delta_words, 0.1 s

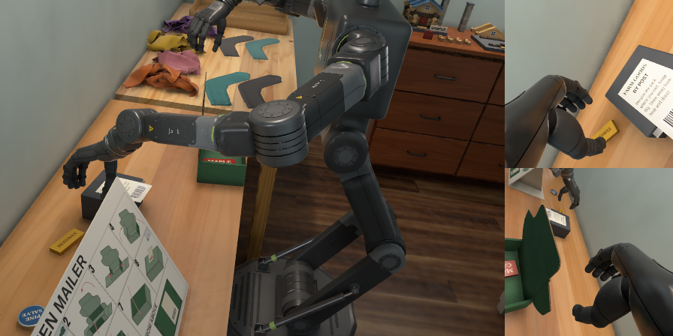R -71 472 1392, -11 99 -13, -60 -17 -78, 53, tips 15 13 124, 21 81 125, 4 81 125, -12 82 122, -28 84 110. L -275 656 881, -13 97 -18, 87 3 -50, 55, tips 15 -12 124, 21 -82 125, 4 -82 125, -13 -83 122, -27 -84 109. Base. Camera 1580, 7 53 84, 99 -13 0

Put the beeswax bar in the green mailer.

R right 0t500501500i500500500m500501500r500500500l500500500 L left 28 down 26 near 28 tipnear 3 ccw 4 open 1t500500500i500499500r500500500l500499499 B500500500
